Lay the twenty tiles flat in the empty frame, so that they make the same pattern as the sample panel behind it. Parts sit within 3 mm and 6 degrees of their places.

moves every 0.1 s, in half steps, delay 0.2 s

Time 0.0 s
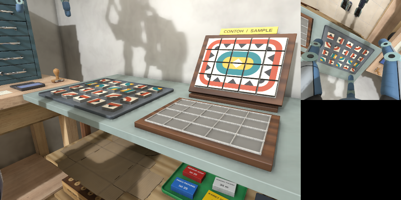C518 R429481399500600499422500562142t500418647i571541647m429541647e406402317

hold
B505500504
B518500514
B531501524
B536502527
B529501522
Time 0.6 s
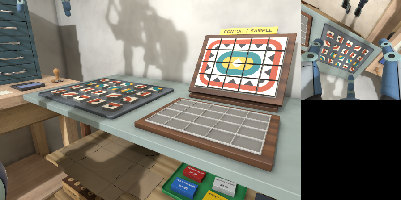C518 R429481402500600500420500560142t500418647i571541647m429541647e408402319

B514500511
hold
hold
hold
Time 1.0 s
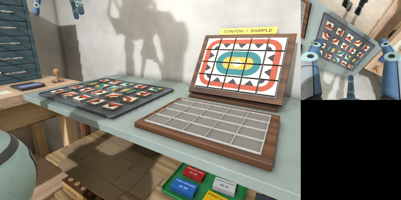C518 R431481414500600499417500556142t500418647i571541647m429541647e415402329

hold
hold
hold
hold
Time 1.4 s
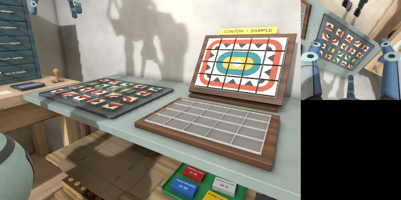C518 R431481413500600499417500556142t500418647i571541647m429541647e415402329

hold
hold
R499504502t500512500i490494500m510494500
R498512503
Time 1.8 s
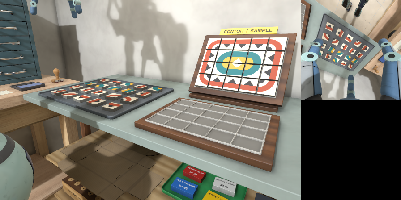C518 R431481413500600499417500556142t500418647i571541647m429541647e415402329

R495532509500502500500t500511500i491495500m509495500
R491552515500504500500t500507499i491495499m509495499
R486574519500504500500t500506500i491495500m509495500
R483588524500506500500t500505500i491495500m509495500
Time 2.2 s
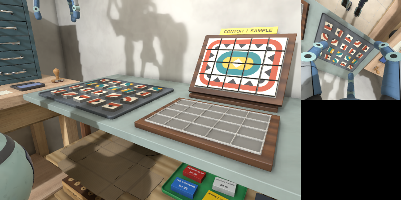C518 R430484413500600499417500556124t500430647i561535647m439535647e415402330

R482594526500506500500t500506500i490494500m510494500
R482596526502506501500t500507500i490494500m510494500
R482594526503506499500t500508500i490494500m510494500
R483594527503506499500t500508500i490494500m510494500
